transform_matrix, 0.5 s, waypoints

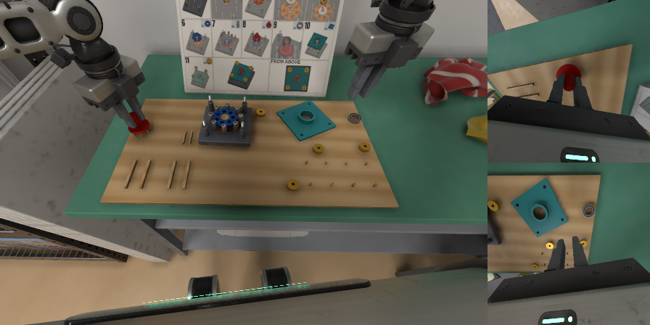R 439 -283 127, 0 0 -100, 10 -99 0, 15. L 486 209 56, 0 0 -100, 85 -53 0, 19. Base. Head -6 56. Camera 111 -7 390, 56 -6 -83, -11 -99 0
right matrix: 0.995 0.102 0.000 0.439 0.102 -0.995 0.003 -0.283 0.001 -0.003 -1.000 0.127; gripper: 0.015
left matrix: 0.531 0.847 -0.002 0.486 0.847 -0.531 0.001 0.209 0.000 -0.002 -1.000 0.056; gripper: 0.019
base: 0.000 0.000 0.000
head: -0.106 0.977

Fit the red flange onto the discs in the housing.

left matrix: 0.411 0.912 0.001 0.482 0.912 -0.411 0.001 0.114 0.001 0.001 -1.000 0.132; gripper: 0.000
